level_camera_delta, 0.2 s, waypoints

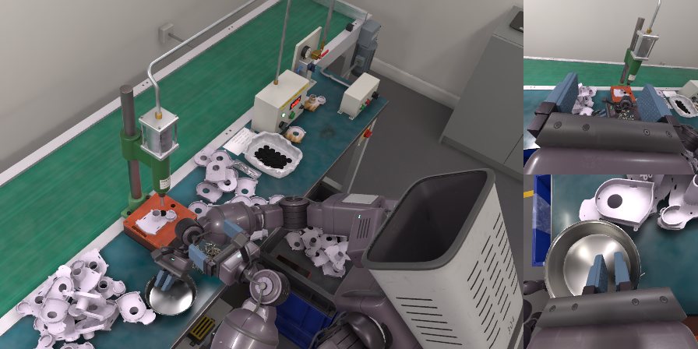R -134 1382 797, -37 68 -63, -86 1 52, 15. L -1 955 667, -74 7 67, 68 4 74, 94. Camera 1427, 8 73 67, 99 -11 0

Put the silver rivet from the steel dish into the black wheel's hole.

R495501503501500501500 L500500500
